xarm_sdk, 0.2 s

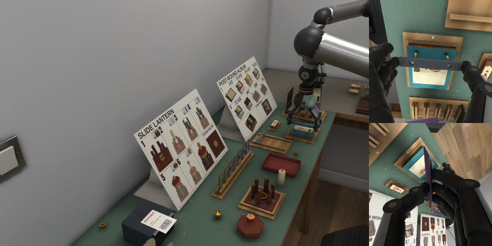R 442 -142 206, -23 44 -87, -78 46 43, 0, tips 0 -9 145, 23 8 147, 0 7 147, -23 6 147. L 441 7 75, -3 0 -100, 100 0 -3, 96, tips 0 58 147, 23 -64 147, 0 -56 148, -23 -64 147. Base. Camera 213 1349 785, 47 -75 -47, -86 -51 -5
right.set_servo_cartesian([441.7, -141.7, 206.5, 153.5, 13.7, -127.3])
right.set_gripper_position(0)
right.move_thumb(0.0, -9.0, 145.3)
right.move_index(23.0, 8.1, 146.7)
right.move_middle(0.0, 6.7, 147.5)
right.move_ring(-23.0, 6.4, 147.1)
left.set_servo_cartesian([440.7, 6.8, 75.1, -178.3, 0.0, 89.8])
left.set_gripper_position(648)
left.move_thumb(0.0, 58.0, 147.3)
left.move_index(23.0, -63.5, 147.1)
left.move_middle(0.0, -55.8, 148.3)
left.move_ring(-23.0, -63.5, 147.2)
base.move(0.0, 0.0, 0.0)

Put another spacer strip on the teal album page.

right.set_servo_cartesian([441.9, -141.6, 206.6, 153.4, 13.7, -127.3])
right.move_thumb(0.0, -4.6, 143.4)
right.move_index(23.0, 7.2, 146.7)
right.move_middle(0.0, 1.9, 145.5)
right.move_ring(-23.0, 3.7, 146.1)
left.set_servo_cartesian([440.8, 6.2, 64.3, -178.9, -0.4, 89.8])
left.set_gripper_position(550)
left.move_thumb(0.0, 53.4, 148.0)
left.move_index(23.0, -63.3, 147.0)
left.move_middle(0.0, -49.5, 149.1)
left.move_ring(-23.0, -63.9, 147.1)
